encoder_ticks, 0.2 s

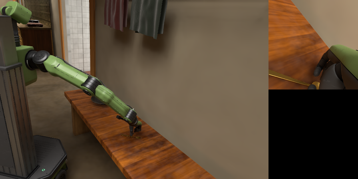R joints -51 72 43 35 85, 162 -729 33, -1 -2 -100, 96 -29 -1, 10, tips 18 29 106, 18 65 108, 6 43 74, -10 40 66. Torso joints 403. Camera -913 -887 796, 92 15 -37, 19 -98 7
1465,2869,2538,2452,3010,10,18,29,106,18,65,108,6,43,74,-10,40,66,403

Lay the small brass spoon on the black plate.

1491,2841,2570,2366,2984,10,17,29,107,18,65,108,6,43,75,-10,40,66,403
